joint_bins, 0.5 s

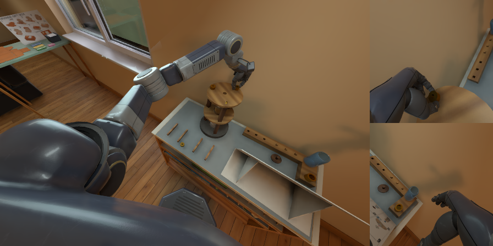R joints 86 57 -37 83 61 -96 -30, 392 -572 301, 0 0 -100, 100 0 0, 96, tips 15 -12 123, 21 106 124, 4 106 125, -13 107 122, -28 104 102. L joints 8 84 -66 51 72 -67 -4, 662 -17 325, 0 0 -100, -74 68 0, 11, tips 14 -28 124, 15 -64 126, 6 -44 69, -10 -42 62, -22 -41 56. Torso joints 653. Base. Head 23 55. Camera 100 26 723, 53 23 -82, 39 -92 0

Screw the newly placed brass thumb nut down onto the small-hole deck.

128 128 128 128 128 128 128 255 128 128 128 128 128 128 128 128 128 128 128 128 128 128 128 128 128 128 128 128 128 128 0 123 125 128 133 131 128 128 128 128 128 128 128 128 128 128 128 128 128 128 128 128
